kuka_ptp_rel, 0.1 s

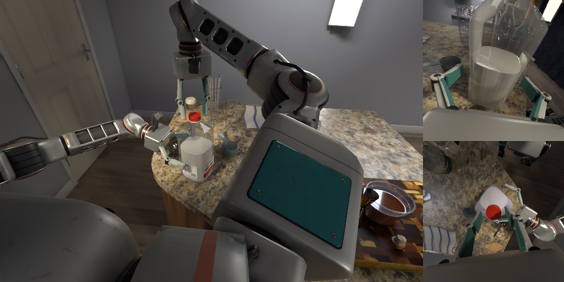R joints 104 22 -79 73 -137 140 151, 603 -164 267, 0 0 -100, -47 88 0, 62. L joints 68 6 -73 49 -61 72 -107, 605 -152 90, -22 -94 -26, -97 22 0, 144. Torso joints 327. Camera 7 -291 590, 80 10 -59, 12 -99 0

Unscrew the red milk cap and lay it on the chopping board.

R: PTP_REL {A1 -0.06, A2 0.04, A3 0.01, A4 0.05, A5 0.00, A6 -0.04, A7 0.04}
L: PTP_REL {A1 0.02, A2 -0.08, A3 0.00, A4 -0.06, A5 -0.02, A6 -0.02, A7 0.03}
